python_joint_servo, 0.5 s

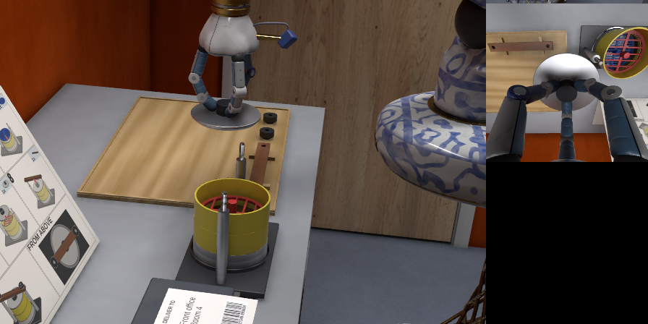R joints -27 29 7 91 -4 60 -26, 481 259 993, 1 0 -100, 50 87 1, 26, tips 0 -22 146, 18 11 146, -18 10 145. Torso joints 535. Base. Camera 309 1409 1459, 11 -89 -44, -99 -14 5
arm.servo_j([-0.467, 0.502, 0.117, 1.590, -0.069, 1.046, -0.448])
arm.gripper.move(0.026)
arm.move_thumb(0.000, -0.022, 0.146)
arm.move_index(0.018, 0.011, 0.146)
arm.move_middle(-0.018, 0.010, 0.145)
torso.move(0.535)
base.move(0.000, 0.000, 0.000)

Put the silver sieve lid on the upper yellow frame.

arm.servo_j([-0.668, 0.638, 0.145, 1.353, -0.100, 1.151, -0.226])
arm.gripper.move(0.012)
arm.move_thumb(0.000, -0.013, 0.142)
arm.move_index(0.007, 0.004, 0.140)
arm.move_middle(-0.007, 0.004, 0.140)
base.move(0.000, 0.000, 0.001)
